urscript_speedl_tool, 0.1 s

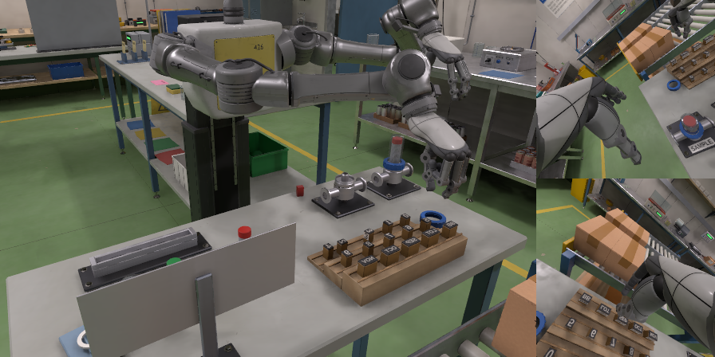R 332 372 718, 0 100 0, 51 0 -86, 9, tips 15 32 133, 17 66 135, 7 47 80, -10 43 71. L 452 275 1105, 0 100 0, -56 0 83, 104, tips 9 10 133, 25 -112 135, 7 -113 135, -11 -113 131. Base. Camera 548, 0 44 90, 100 1 0

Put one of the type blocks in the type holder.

speedl(in_tool([-0.002, -0.004, 0.063, 0.00, 0.00, 0.00]), a=5) # right
rq_move(224) # right
set_thumb([0.000, 0.000, 0.000]) # right
set_index([0.000, 0.000, 0.000]) # right
set_middle([0.000, 0.000, 0.000]) # right
set_ring([0.000, 0.000, 0.000]) # right
speedl(in_tool([0.000, 0.000, 0.000, 0.00, 0.00, 0.00]), a=5) # left
rq_move(0) # left
set_thumb([0.000, 0.000, 0.000]) # left
set_index([0.000, 0.000, 0.000]) # left
set_middle([0.000, 0.000, 0.000]) # left
set_ring([0.000, 0.000, 0.000]) # left
set_base([0.000, 0.000, 0.00])
